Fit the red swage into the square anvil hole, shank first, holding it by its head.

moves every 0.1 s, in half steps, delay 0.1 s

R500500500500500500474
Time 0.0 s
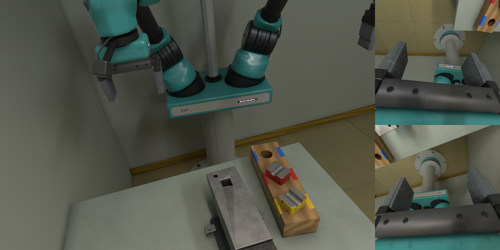C537 R464562365500600500400500494094 L602562381500600501400500494094

R514508499500502500500
R535520497500504500500
R556534495500510500500
R571542494500520500500
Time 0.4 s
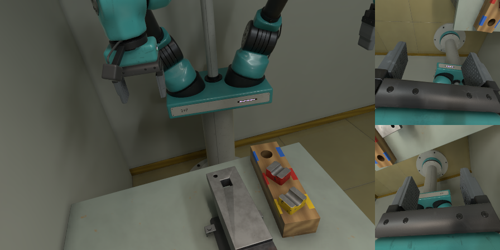C537 R470565365500600500400500496068 L602562381500600501400500494094

R581548494500528500500
R585550493500534500500
R583548492500534500500
R583548493500534500500
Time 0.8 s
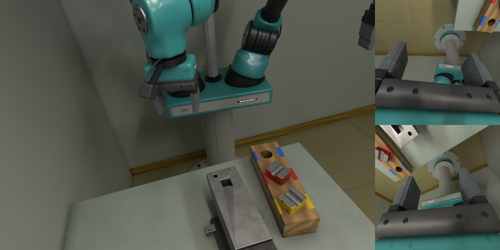C537 R487575363500600500402500519068 L602562381500600501400500494094

R585550493500536500500
R583550493499536498500
R583550493499534498500
R583548493500534500500
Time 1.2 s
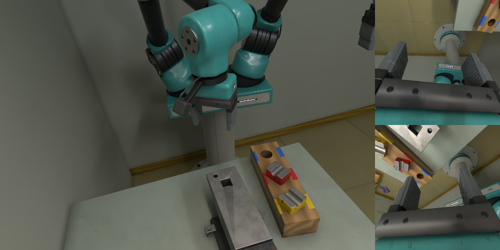C537 R506586361500600500410500544068 L602562381500600501400500494094

R583550493500534500500
R581552492500536500500
R581558492500536500500
R577560494498534501500
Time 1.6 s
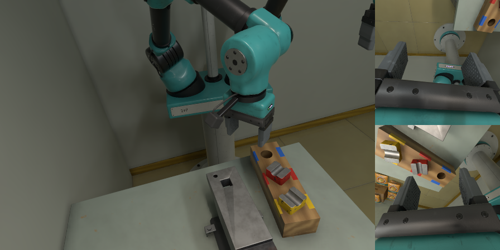C537 R524598359500600501426499567068 L602562381500600501400500494094

R571562496497528499500
R561564496499520498500
R539556496500510500500
R523548498500504500500
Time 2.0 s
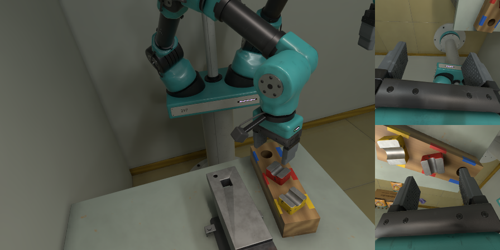C537 R538611358500600500440500580068 L602562381500600501400500494094

R511530500
hold
R500500500
hold
hold
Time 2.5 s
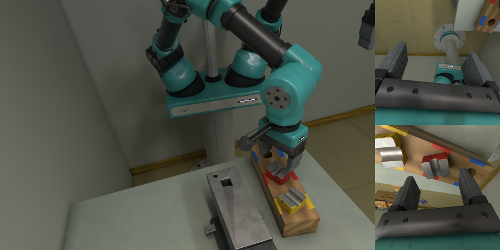C537 R541616358500600500440500580068 L602562381500600501400500494094

R500510500
R499524498
R500538496
R500544496
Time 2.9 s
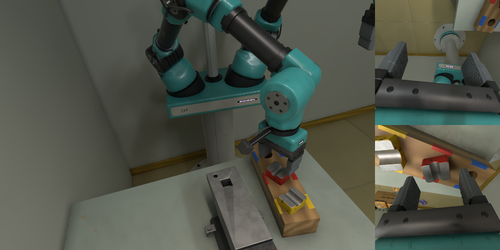C537 R540620358500600500440500580068 L602562381500600501400500494094

R499542498
R500536500
R500530500
R500522500
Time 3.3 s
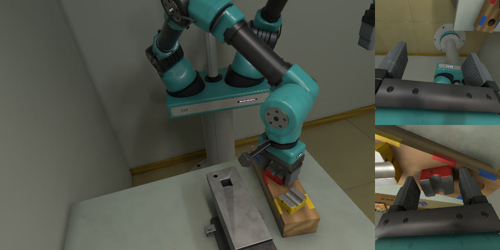C537 R541629357500600500440500580068 L602562381500600501400500494094

R500512500
R500506500500498500500
hold
R500500500
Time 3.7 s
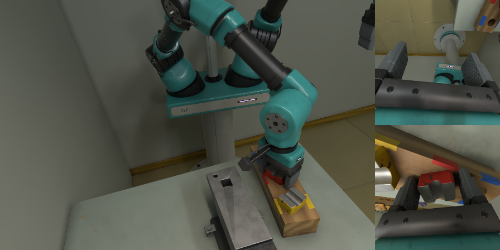C537 R541631357500600500440500580068 L602562381500600501400500494094

R500498500500500500460
R500500500500500500460
R500500500500500500460
R500500500500500500460
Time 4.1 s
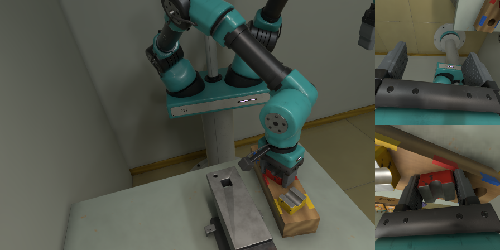C537 R541631357500600500440500580050 L602562381500600501400500494094

R500500500500500500490
R500500500500500500490
R500500500500500500490
R500488500
R500470500
R500446500
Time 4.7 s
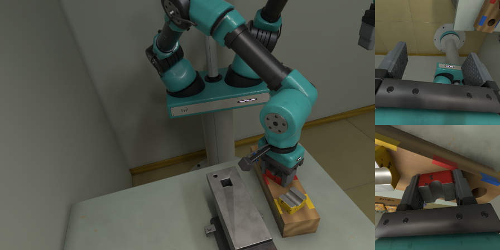C537 R541631357500600500440500580050 L602562381500600501400500494094

R500430500
R499418498500504500500
R499410498500510500500
R492404495500516500500
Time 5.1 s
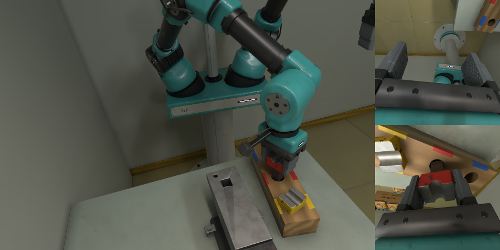C537 R540617357500600500441500580050 L602562381500600501400500494094

R477402492500524500500
R452420480500528500500
R426448469500528500500
R410476462500528500500
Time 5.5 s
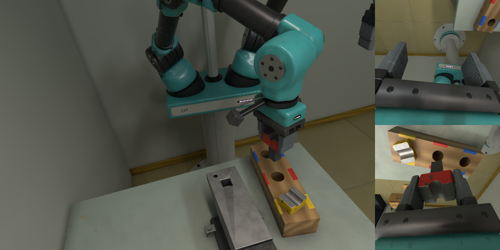C537 R535598355500600500455500589050 L602562381500600501400500494094

R406490463499528498500
R412500466500526500500
R424504470500520500500
R446508478500512500500
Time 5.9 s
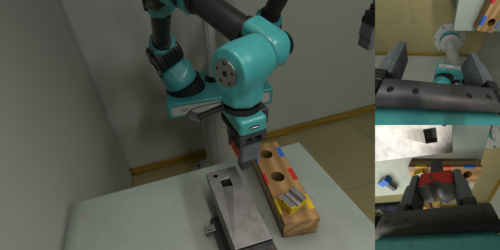C537 R515595348501600500474500597050 L602562381500600501400500494094

R464510486
R483510494
R495506498
hold
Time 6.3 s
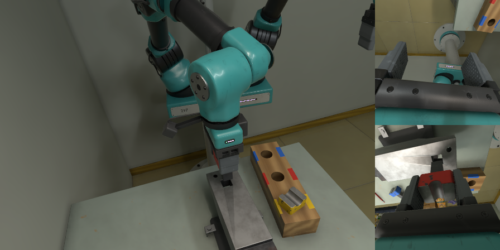C537 R506598344501600500480500598050 L602562381500600501400500494094

R500498500
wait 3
R500498500
R500504500
R498508501498498501500
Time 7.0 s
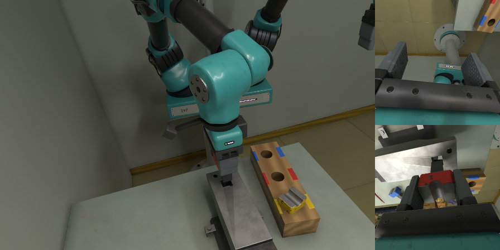C537 R506599344501600500479500598050 L602562381500600501400500494094

R498508501
R500506500
R500508500
R500506500
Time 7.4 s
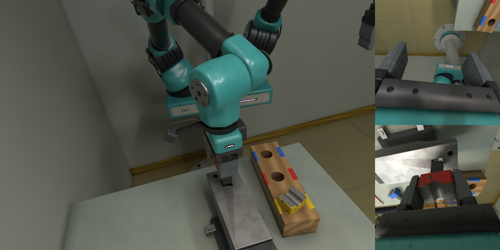C537 R506601344500600499479501598050 L602562381500600501400500494094

R500506500
R500506500
R498506501
R498506501
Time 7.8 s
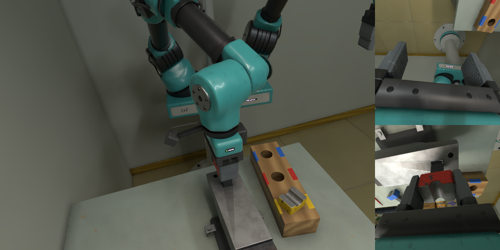C537 R506604344500600499479501598050 L602562381500600501400500494094

R500508500
R500508500
R500508500
R500508500
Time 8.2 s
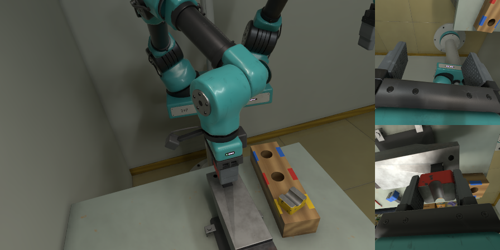C537 R506606344500600499479501598050 L602562381500600501400500494094

R500508500
R500506500
R500506500
R500508500
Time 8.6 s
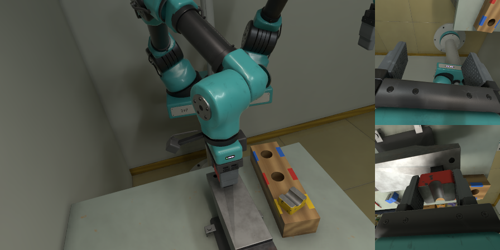C537 R506608344500600499479501598050 L602562381500600501400500494094

R500508500
R500508500
R500506500
R500506500
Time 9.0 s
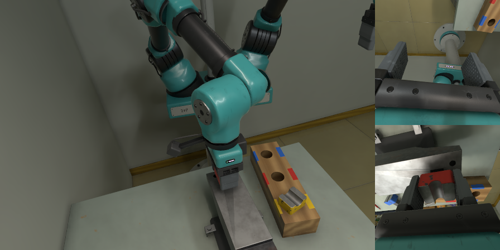C537 R506611344500600499479501598050 L602562381500600501400500494094

R501506502
R501508502
R500508500
R500506500
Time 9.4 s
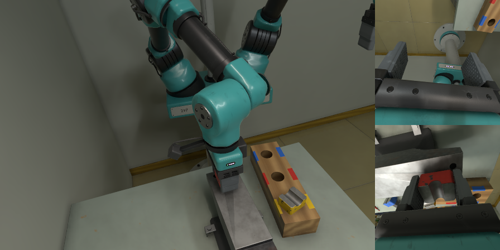C537 R506613344500600499479501598050 L602562381500600501400500494094

R500504500
R500504500
R500506500
hold
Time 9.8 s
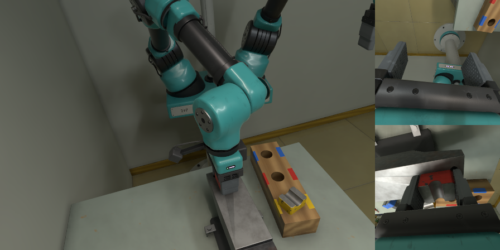C537 R506615344500600499479501598050 L602562381500600501400500494094

hold
R500496500
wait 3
R500500500500500500522
hold
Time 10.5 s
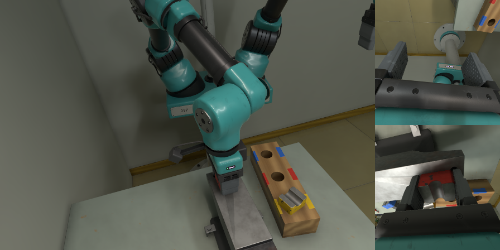C537 R506615344500600499479501598050 L602562381500600501400500494094

hold
hold
R500498500
R500484500
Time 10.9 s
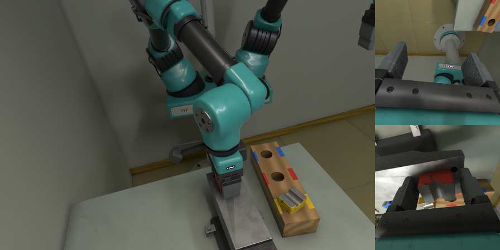C537 R506615344500600500479500598072 L602562381500600501400500494094

R500466500
R500444500
R500426500
R500420500
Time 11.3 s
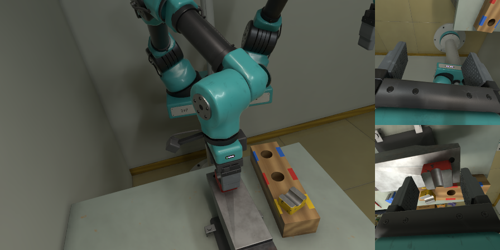C537 R506606344500600499479501598072 L602562381500600501400500494094

R500424500
R500438500
R500454500
R500474500
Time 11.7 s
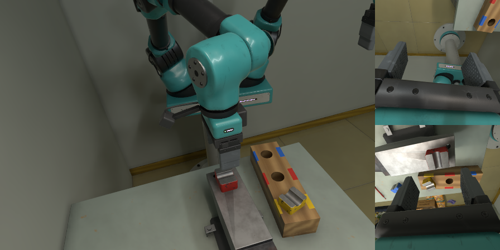C537 R506591344500600499478501598072 L602562381500600501400500494094

hold
hold
hold
hold
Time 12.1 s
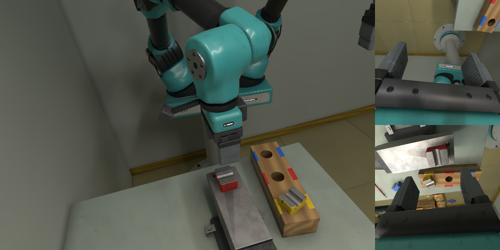C537 R506589344500600500478500598072 L602562381500600501400500494094

hold
hold
hold
hold
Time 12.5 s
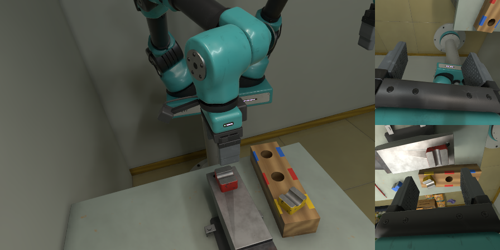C537 R506589344500600500478500598072 L602562381500600501400500494094

done
